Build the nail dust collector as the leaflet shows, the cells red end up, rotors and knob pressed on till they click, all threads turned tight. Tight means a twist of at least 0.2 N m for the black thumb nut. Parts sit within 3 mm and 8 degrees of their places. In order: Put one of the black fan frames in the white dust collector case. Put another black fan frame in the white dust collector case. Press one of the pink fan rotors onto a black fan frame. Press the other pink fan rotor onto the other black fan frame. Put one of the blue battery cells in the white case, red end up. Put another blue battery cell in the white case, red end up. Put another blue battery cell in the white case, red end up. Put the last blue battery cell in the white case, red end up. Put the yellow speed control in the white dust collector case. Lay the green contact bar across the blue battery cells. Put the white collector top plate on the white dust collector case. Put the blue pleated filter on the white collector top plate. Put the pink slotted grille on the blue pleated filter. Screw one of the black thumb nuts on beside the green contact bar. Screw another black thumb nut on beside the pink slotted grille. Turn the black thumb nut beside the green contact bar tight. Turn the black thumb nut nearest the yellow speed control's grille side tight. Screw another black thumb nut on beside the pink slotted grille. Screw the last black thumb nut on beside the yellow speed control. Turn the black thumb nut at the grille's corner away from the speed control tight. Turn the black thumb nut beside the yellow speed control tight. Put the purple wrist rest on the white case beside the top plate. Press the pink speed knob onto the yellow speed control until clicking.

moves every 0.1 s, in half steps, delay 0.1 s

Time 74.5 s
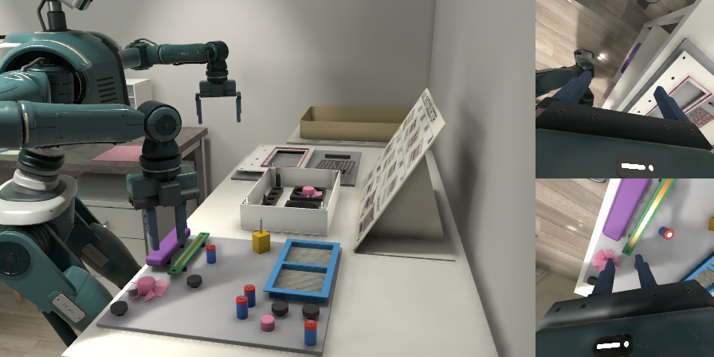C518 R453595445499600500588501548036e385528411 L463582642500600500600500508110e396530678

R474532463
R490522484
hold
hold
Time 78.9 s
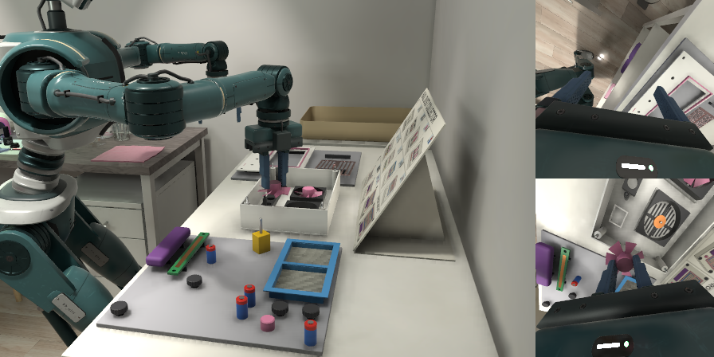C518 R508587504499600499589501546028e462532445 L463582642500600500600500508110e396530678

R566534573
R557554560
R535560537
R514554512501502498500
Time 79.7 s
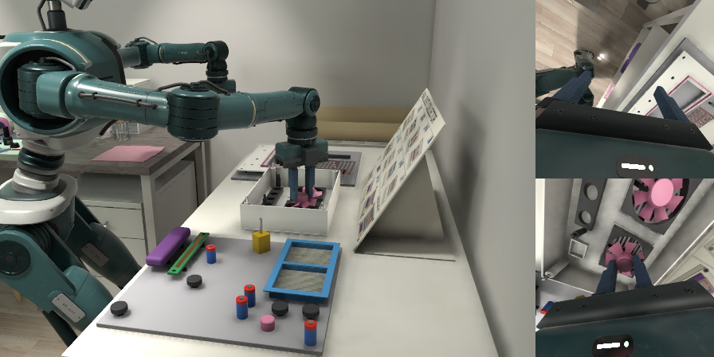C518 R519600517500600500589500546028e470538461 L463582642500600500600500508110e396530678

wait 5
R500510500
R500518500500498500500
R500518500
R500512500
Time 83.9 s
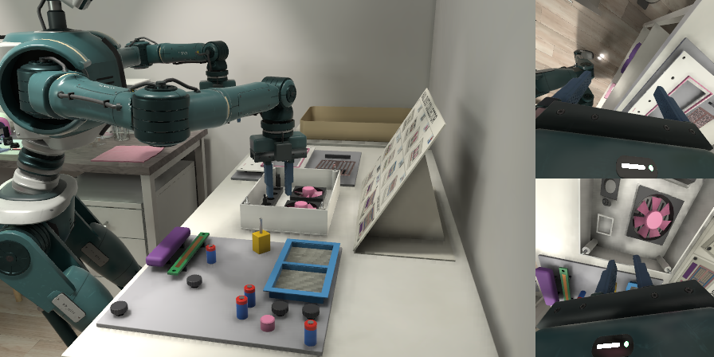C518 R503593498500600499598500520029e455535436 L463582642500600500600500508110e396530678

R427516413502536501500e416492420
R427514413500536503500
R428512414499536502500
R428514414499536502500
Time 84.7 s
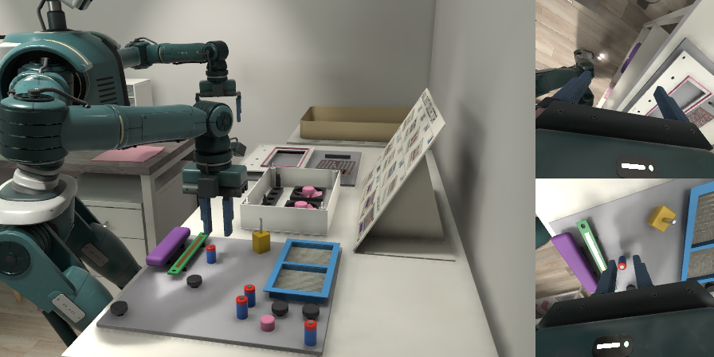C518 R474598465500600500596500472029e419532413 L463582642500600500600500508110e396530678

R494502492
hold
hold
R500516500502500501500
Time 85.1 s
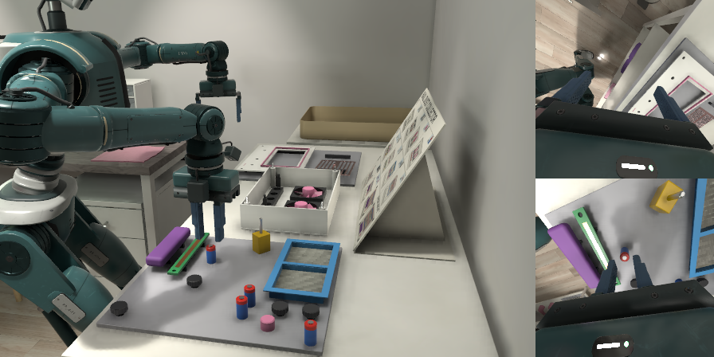C518 R473598463500600500595500469029e418532413 L463582642500600500600500508110e396530678

R500532503
R500538503
R502530501
R500518500
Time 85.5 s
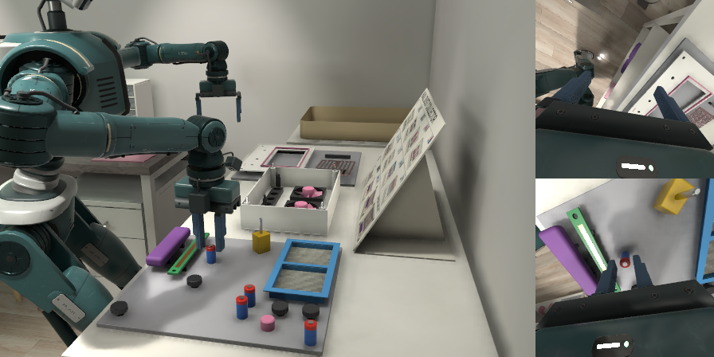C518 R473605463499600500595501469029e420533413 L463582642500600500600500508110e396530678

hold
hold
R500500500500500500471
hold
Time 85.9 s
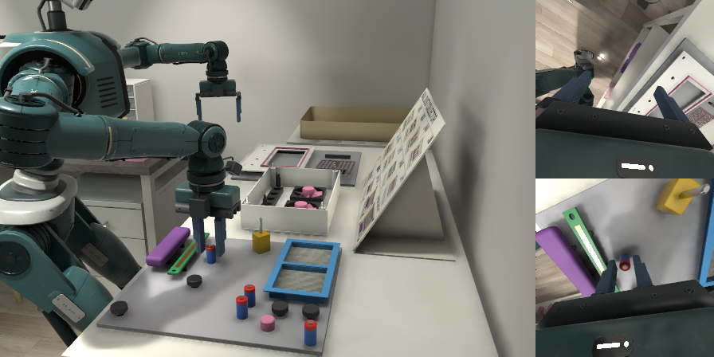C518 R473605463499600500595501469027e420533413 L463582642500600500600500508110e396530678

hold
hold
hold
hold
R500480500
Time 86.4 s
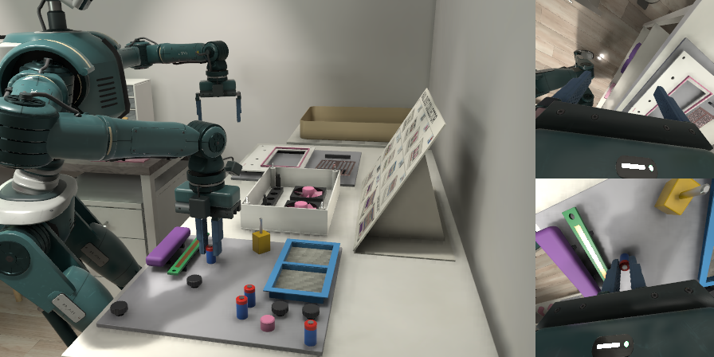C518 R473605463499600500595501469016e420533413 L463582642500600500600500508110e396530678

R500456503
R504428511500502500500
R507414526500504500500
R518422554500510500500
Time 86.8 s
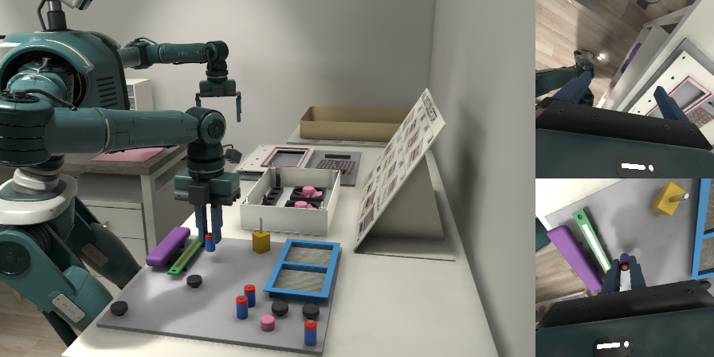C518 R473595465500600500595501468016e420532413 L463582642500600500600500508110e396530678

R527444577500514500500e579492530
R534468593499518502500
R536486600500520500500
R536496603500520500500
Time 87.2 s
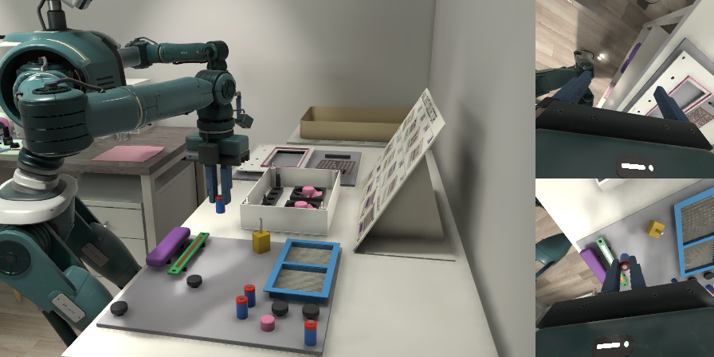C518 R479584481499600500591501458016e439531422 L463582642500600500600500508110e396530678

R536498603501518498500
R538500604501518498500
R536500603501520498500e577496580
R536500603500520500500
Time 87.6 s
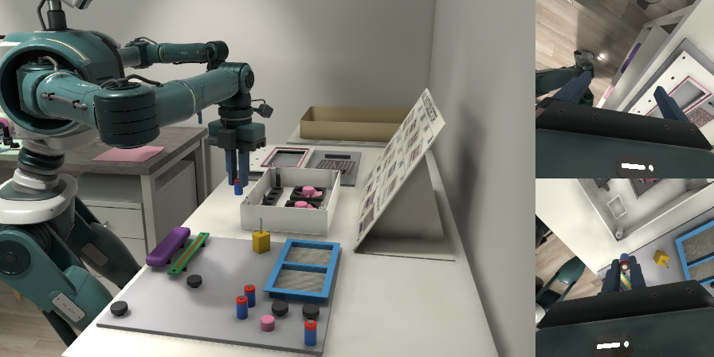C518 R487584503499600500584500446016e457532437 L463582642500600500600500508110e396530678

R536498603500520500500
R536500603501520498500
R536500603501518498500
R536500603501518498500
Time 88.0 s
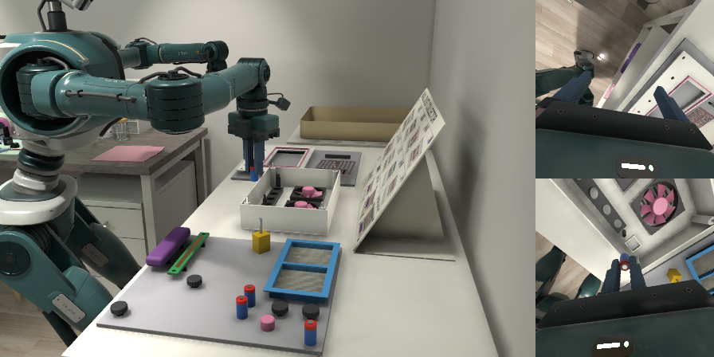C518 R495584524499600500575500434016e469531457 L463582642500600500600500508110e396531678

R536500600501520498500
R536508600501520498500
R534522596500518500500
R528548578500514500500
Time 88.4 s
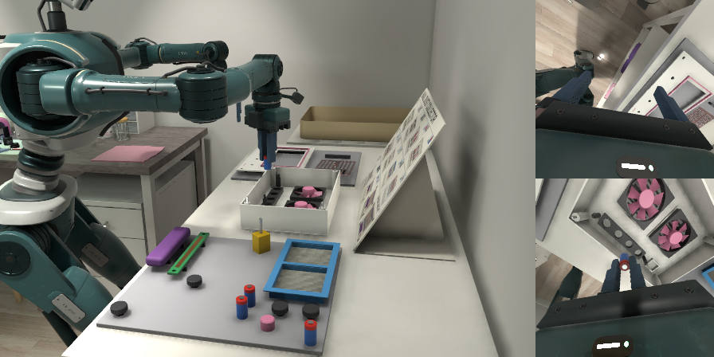C518 R502585545499600500565500424016e475532479 L463582642500600500600500508110e396531678

R522568555501510498500
R512568526
R506554508501502498500
R503530500
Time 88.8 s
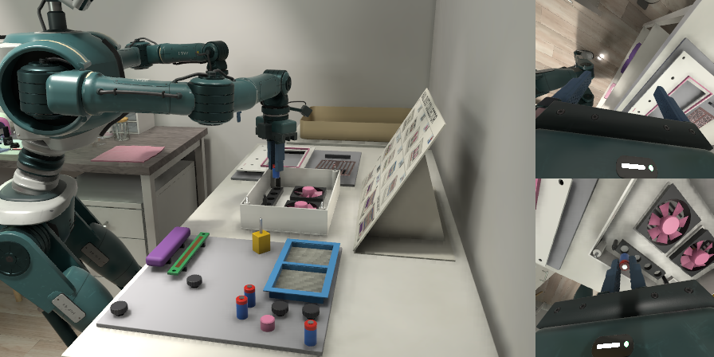C518 R506598555500600500561500420016e475538488 L463582642500600500600500508110e396531678

hold
hold
hold
R498508499
R498516499
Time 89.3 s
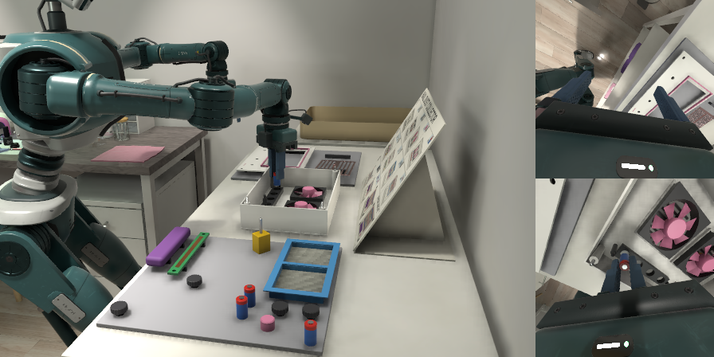C518 R506600555500600500560500420016e475539487 L463582642500600500600500508110e396531678

R500516500
R501512498
R500508500
R500506500
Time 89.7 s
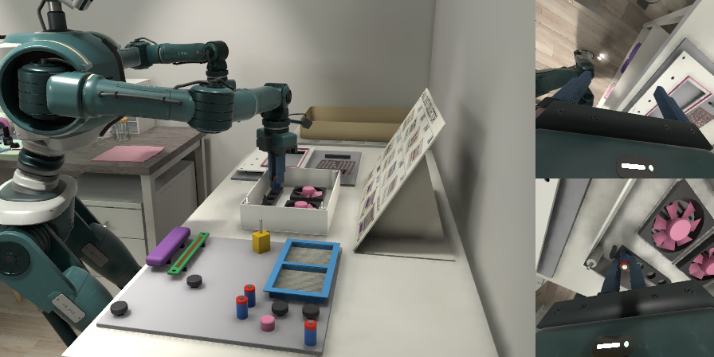C518 R506603555500600500561500420016e474541488 L463582642500600500600500508110e396531678

R500504500
hold
hold
hold
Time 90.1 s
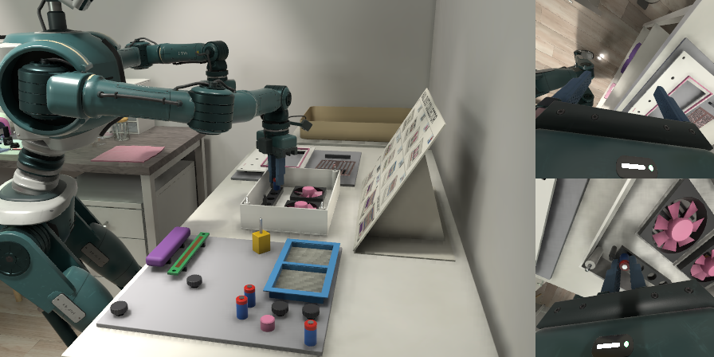C518 R506604555500600500561500420016e474541488 L463582642500600500600500508110e396531678

R500508500
R500516500
R500514500
R500504500500500500510
R500502500500500500508
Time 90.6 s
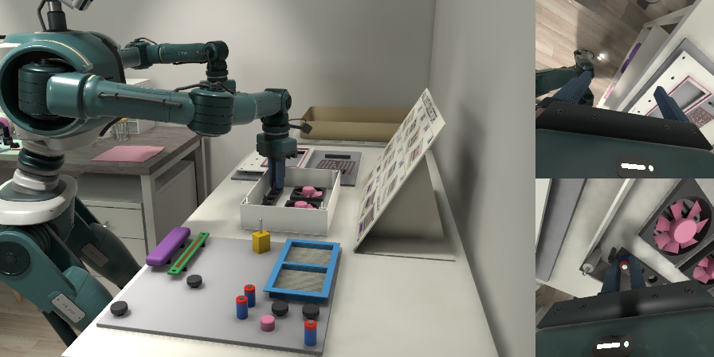C518 R506606555500600500561500420016e474542488 L463582642500600500600500508110e396531678

hold
hold
R500496500
R500478500
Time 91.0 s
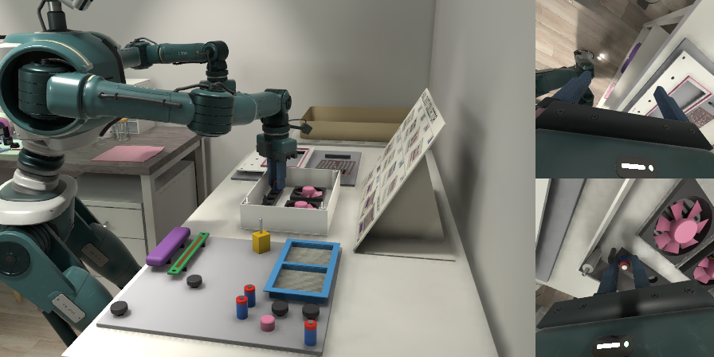C518 R506606555500600500561500420024e474542488 L463582642500600500600500508110e396531678

R501454498
R499428489
R496418473
R495436441
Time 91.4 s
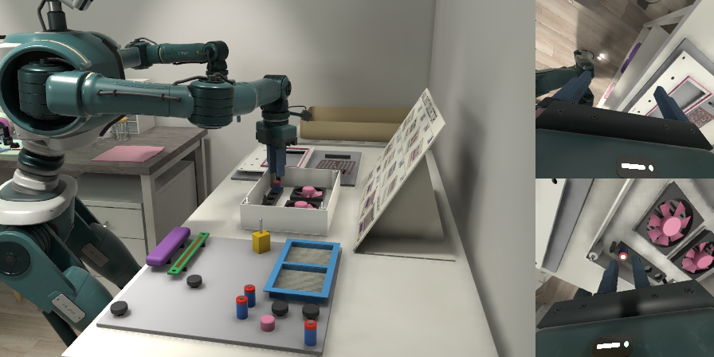C518 R506593553500600500560500420024e475536484 L463582642500600500600500508110e396531678

R492464410500502500505
R489486392
R488494389500502500500
R490500390
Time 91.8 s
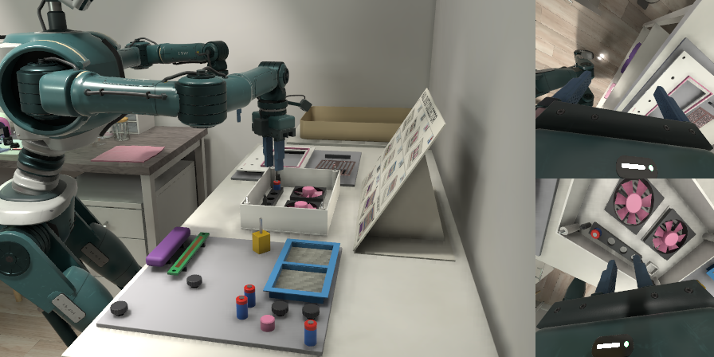C518 R504588532501600501559500420029e471533464 L463582642500600500600500508110e396531678

R491502389499502502500
R490502387
R488500389499502502500e451494415
R487500390499504502500e446490418
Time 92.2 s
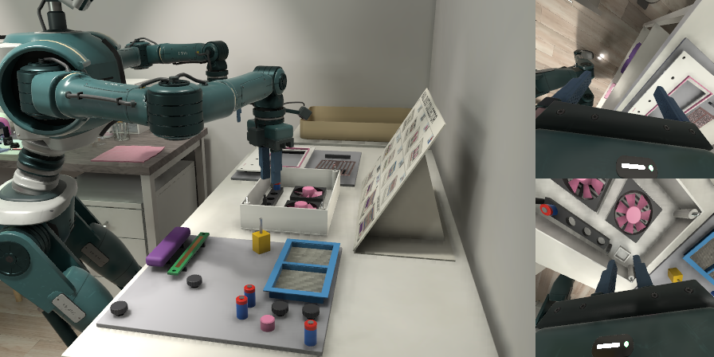C518 R501588509500600500558500419029e462533445 L463582642500600500600500508110e396530678

R488502389
R488502389500502500500
R490500390500502500500
R490500390
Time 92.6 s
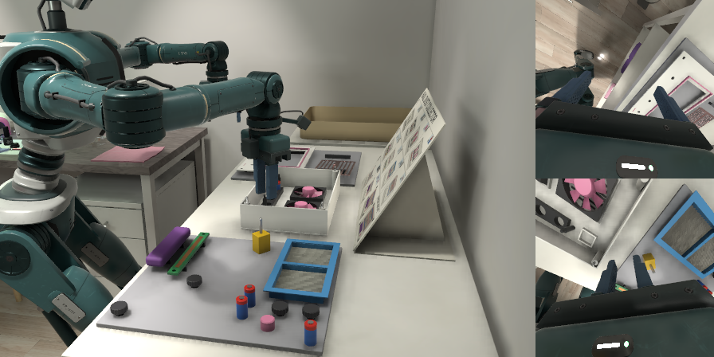C518 R499588486500600500557500418029e449532430 L463582642500600500600500508110e396530678

R490500390499502502500
R488500389
R488500389500502500500
R490500390500504500500
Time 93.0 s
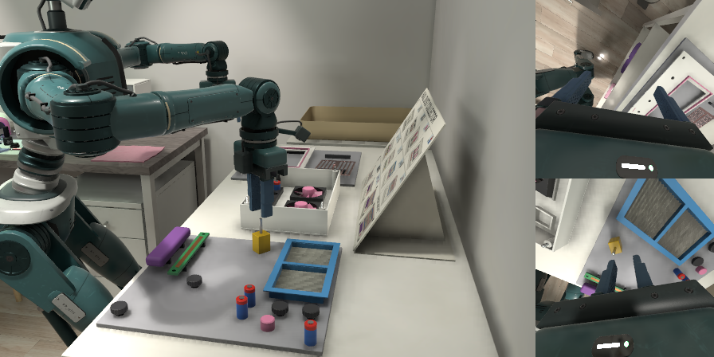C518 R496588463500600500556500417029e435532420 L463582642500600500600500508110e396530678

R490500390
R488504389
R487508390499502502500
R490522396
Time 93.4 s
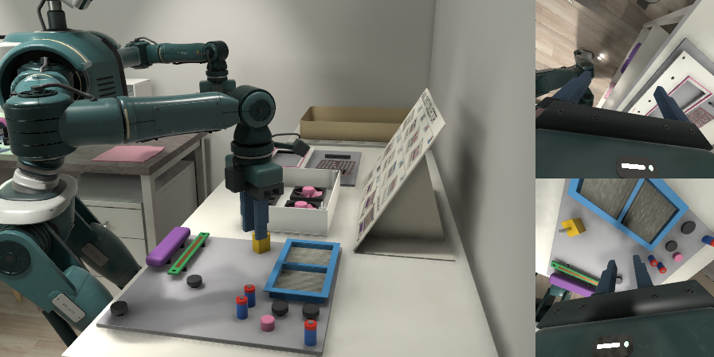C518 R494589440499600500554501416029e424532415 L463582642500600500600500508110e396530678

R492536410498502499500
R493544437498502499500
R497542469
R501528490
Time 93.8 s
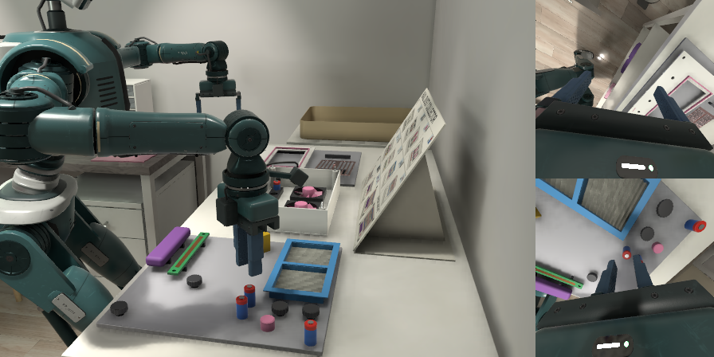C518 R492597426499600500553500415029e420532413 L463582642500600500600500508110e396530678

hold
hold
hold
hold
R500516500
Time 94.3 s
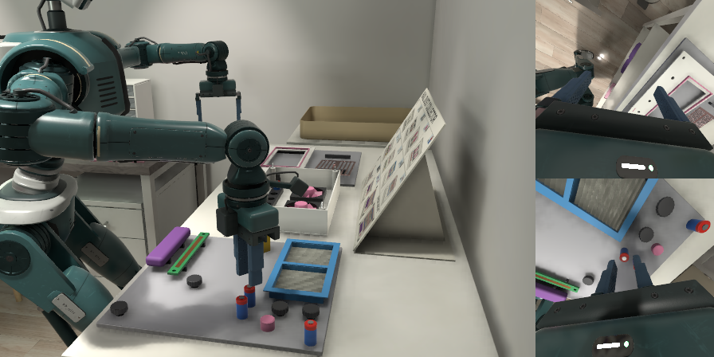C518 R492598426499600500553500415029e420532413 L463582642500600500600500508110e396530678

R500532503
R500538503
R500530500
R498518499
